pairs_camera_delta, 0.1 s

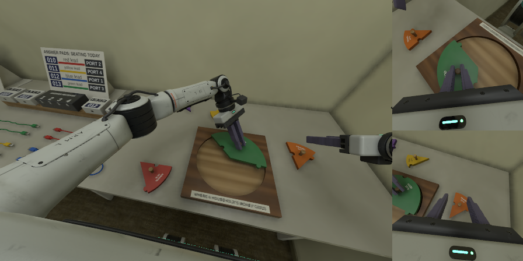R 437 32 459, 0 -2 100, 100 0 0, 60. L 186 60 549, 41 85 32, -71 52 -47, 17. Base. Head 10 48. Camera 1289, 0 -67 -74

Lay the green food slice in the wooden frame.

R: position x=+0 y=+0 z=+0 | L: position x=+0 y=+1 z=+2 rotation rx=+0.0 ry=+0.5 rz=+0.5 grip=-17 | base forward=+0 left=+0 turn_left=+0.0
